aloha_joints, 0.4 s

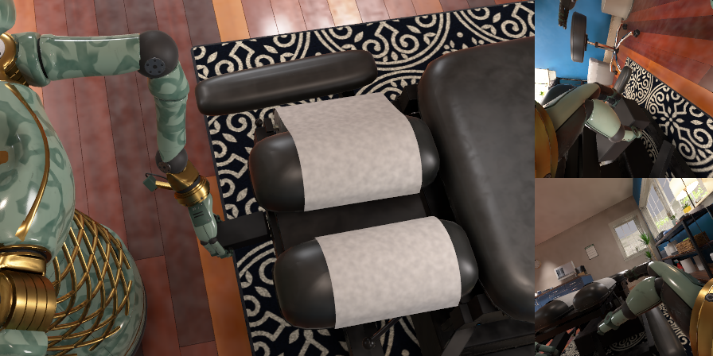R joints 129 103 -24 78 -123 89 79, 251 -355 499, 56 82 -10, 78 -49 38, 81, tips 13 -10 103, 18 89 104, 3 90 105. L joints 96 -3 23 100 -29 34 -71, 373 -14 373, 47 -1 -89, -1 100 -1, 44, tips 13 -12 105, 19 -68 105, 4 -69 105. Torso joints 289. Camera 280 -483 1638, 15 41 -90, 98 -21 6
[1.677, -0.049, 0.394, 1.748, -0.503, 0.585, -1.234, 0.54, 0.013, -0.012, 0.105, 0.019, -0.068, 0.105, 0.004, -0.069, 0.105, 2.257, 1.796, -0.424, 1.358, -2.150, 1.552, 1.382, 1.00, 0.013, -0.010, 0.103, 0.018, 0.089, 0.104, 0.003, 0.090, 0.105, 0.289]

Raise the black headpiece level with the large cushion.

[1.543, -0.127, 0.309, 1.666, -0.465, 0.805, -1.341, 0.35, 0.015, -0.050, 0.092, 0.017, -0.039, 0.097, 0.004, -0.053, 0.102, 2.256, 1.793, -0.423, 1.361, -2.149, 1.550, 1.382, 1.00, 0.013, -0.010, 0.103, 0.018, 0.089, 0.104, 0.003, 0.090, 0.105, 0.289]
